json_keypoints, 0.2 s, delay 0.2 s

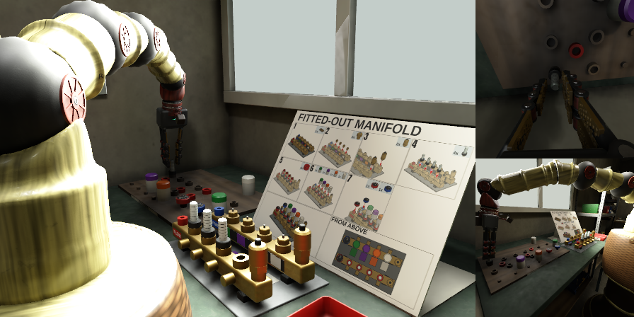R 346 840 924, -3 18 -98, -99 -16 0, 27. Base. Camera 104 -442 1215, 34 91 -22, 93 -36 -3
{"arm": {"points": [349.8, 818.4, 1042.1, 369.2, 844.3, 924.2, 322.7, 836.6, 924.2]}, "base": [0.0, 0.0, 0.000]}

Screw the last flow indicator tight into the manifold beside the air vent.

{"arm": {"points": [350.2, 818.1, 1036.8, 369.8, 844.2, 919.0, 323.3, 836.5, 919.0]}, "base": [0.0, -0.1, 0.000]}
